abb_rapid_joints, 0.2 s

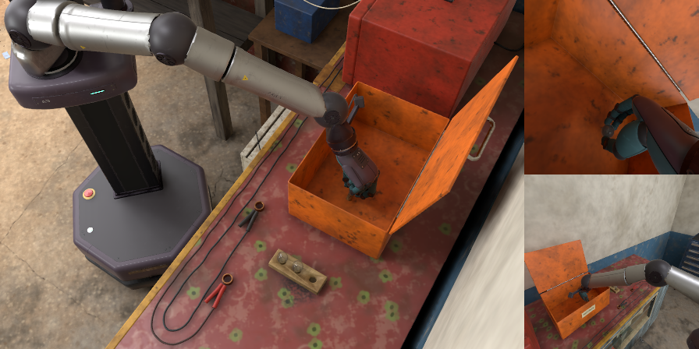R joints -58 82 13 36 -44 40 40, 439 638 51, 2 -17 -98, 72 68 -11, 18, tips 15 29 124, 24 62 126, 6 62 125, -10 43 56, -21 42 51. Torso joints 764. Camera 1017 353 1137, -52 6 -85, 20 98 -5
MoveAbsJ [-58.4,81.8,13.5,36.1,-43.9,40.0,39.6], vmax, fine, tool0;
g_MoveTo 17.6;
Set_thumb [15.0,29.5,124.3];
Set_index [23.8,62.4,125.6];
Set_middle [5.7,61.7,125.1];
Set_ring [-9.8,42.8,56.0];
Set_little [-21.4,41.8,50.8];
Set_torso [764.3];

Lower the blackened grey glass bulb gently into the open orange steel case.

MoveAbsJ [-59.1,83.8,13.4,33.6,-43.8,40.4,39.5], vmax, fine, tool0;
g_MoveTo 2.7;
Set_thumb [17.1,41.3,121.3];
Set_index [23.3,55.3,123.5];
Set_middle [5.6,57.1,122.8];
Set_ring [-10.0,43.0,55.9];
Set_little [-21.0,41.8,50.7];
